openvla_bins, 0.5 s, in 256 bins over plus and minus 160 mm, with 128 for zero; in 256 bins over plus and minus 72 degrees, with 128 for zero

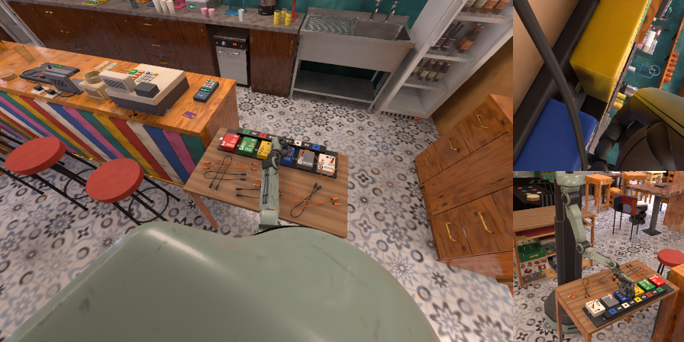R 188 -151 1002, 82 -21 53, -51 -71 50, 0, tips 22 42 129, 25 66 131, 8 54 76, -13 52 68. Base. Head 38 57. Camera 817, 0 -55 -83

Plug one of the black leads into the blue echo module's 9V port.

128 124 122 128 128 128 1 124 108 140 123 148 143 128 128 128 128 128 128 128 128 128 128 128
